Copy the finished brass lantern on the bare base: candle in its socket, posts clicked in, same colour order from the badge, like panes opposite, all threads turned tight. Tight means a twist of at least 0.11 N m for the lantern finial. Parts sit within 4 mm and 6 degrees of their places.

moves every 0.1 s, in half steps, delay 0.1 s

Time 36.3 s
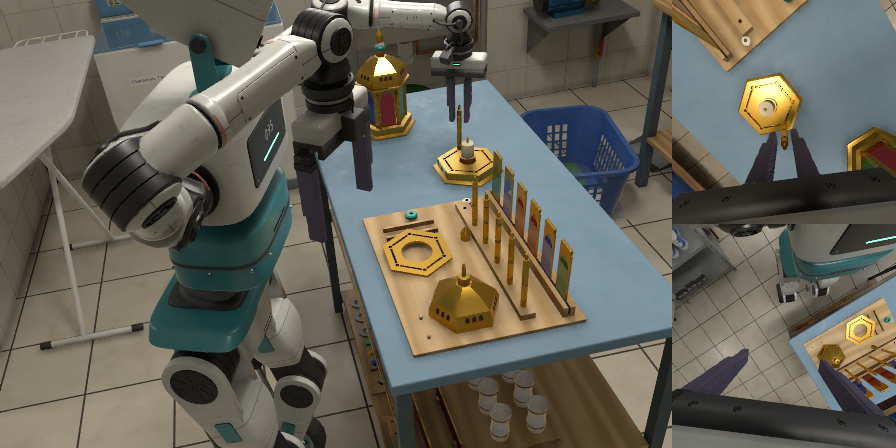C536 R485651462500600500549500587128e432601411 L553720655501600501406500533031e478644655

hold
hold
hold
hold
hold
L500486500
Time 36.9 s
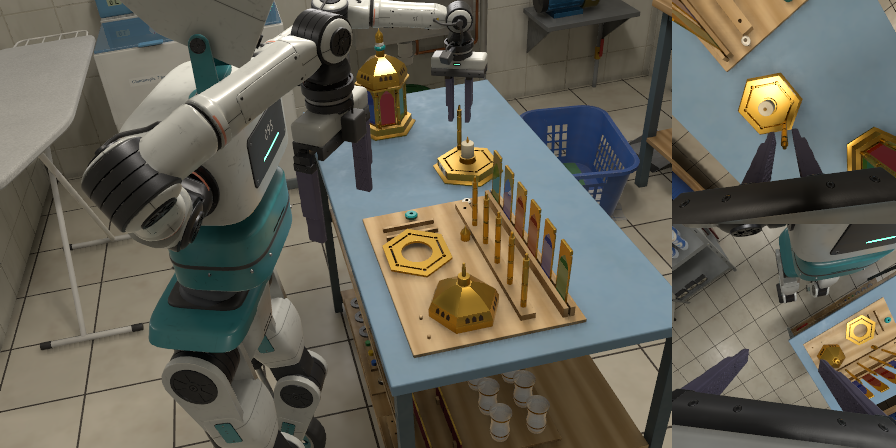C536 R485651462500600500549500587128e432601411 L553720655500600501406500533031e478644655

L500470500
L500446496
L500428484
L499442448
L500468412
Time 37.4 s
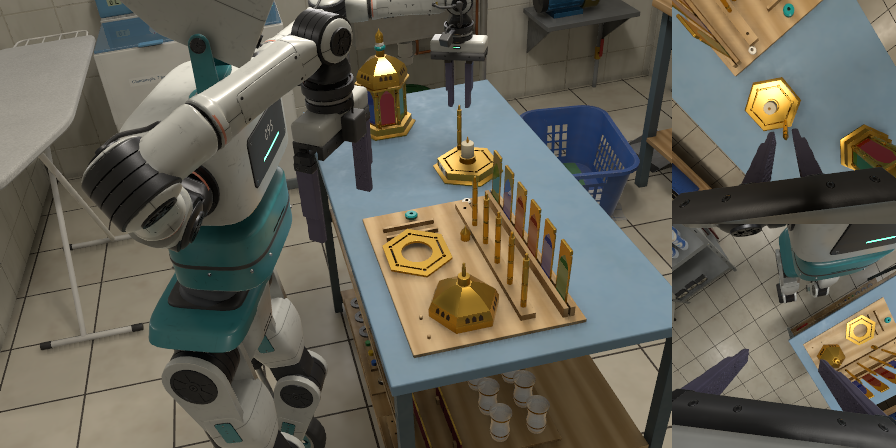C536 R485651462500600500549500587128e432601411 L553707652501600501406500533031e477642655

L500482396
L497488392498500502500
L497490392e524480481
L497492392
L499490392
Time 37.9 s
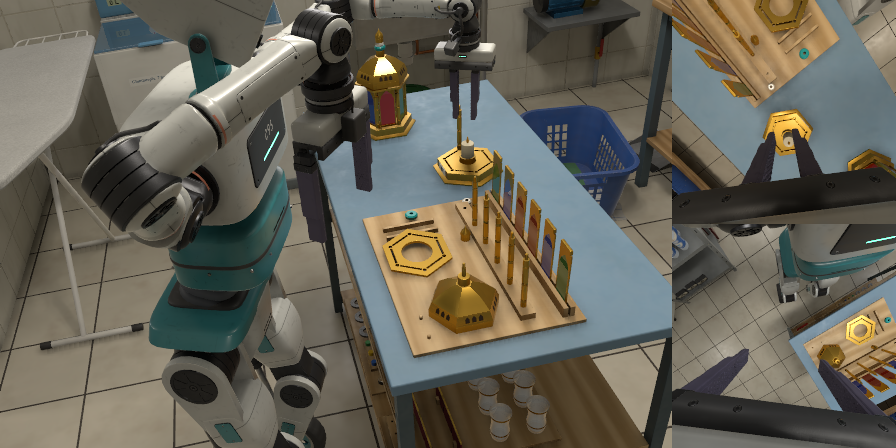C536 R485651462500600500549500587128e432601411 L552702623500600501406500533031e482638651

L499490392
L499490392
L497490392e539474457
L497492392
L500496394
